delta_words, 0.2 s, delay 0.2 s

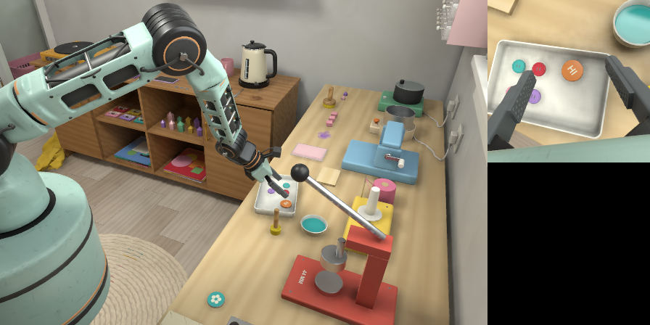R 114 682 888, 66 75 9, 14 0 -99, 80. Camera 768, 0 56 83, 100 0 0

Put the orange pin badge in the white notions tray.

R left 29 up 49 near 4 tipleft 1
